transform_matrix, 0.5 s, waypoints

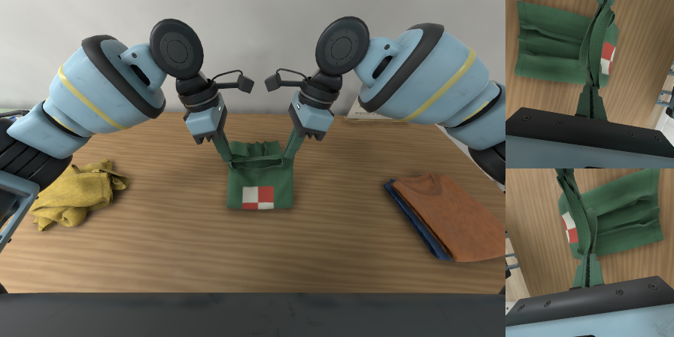R 490 -87 935, -15 23 -96, 99 2 -15, 3. L 482 62 936, -14 -24 -96, -99 1 15, 3. Base. Head 0 52. Camera 213 0 1225, 62 0 -79, 0 -100 0
right matrix: 0.013 0.988 -0.154 0.490 0.973 0.024 0.229 -0.087 0.230 -0.153 -0.961 0.935; gripper: 0.003
left matrix: 0.029 -0.989 -0.143 0.482 -0.971 0.006 -0.239 0.062 0.237 0.146 -0.960 0.936; gripper: 0.003
base: 0.000 0.000 0.000
head: 0.001 0.906

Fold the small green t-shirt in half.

right matrix: 0.015 0.977 -0.213 0.549 0.976 0.032 0.214 -0.084 0.216 -0.211 -0.953 0.920; gripper: 0.000
left matrix: 0.034 -0.978 -0.206 0.541 -0.974 0.014 -0.225 0.063 0.223 0.209 -0.952 0.920; gripper: 0.004
head: 0.004 0.906
